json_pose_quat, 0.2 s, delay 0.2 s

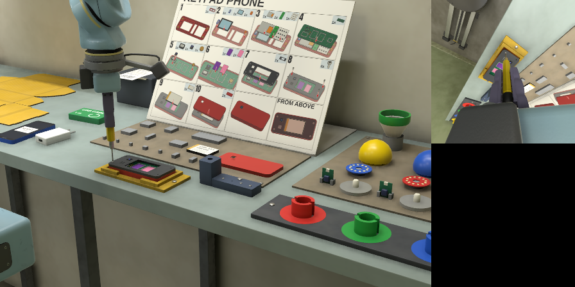R 394 -65 97, -1 0 -100, 67 74 -1, 12. Base. Camera -332 -830 421, 76 56 -34, 59 -81 -2
{"arm": {"position": [0.394, -0.065, 0.097], "rotation": [0.003, -0.361, -0.933, 0.002], "gripper": 0.012}, "base": [0.000, 0.000, 0.000]}

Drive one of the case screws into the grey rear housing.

{"arm": {"position": [0.392, -0.062, 0.094], "rotation": [0.002, -0.653, -0.757, 0.004], "gripper": 0.000}}
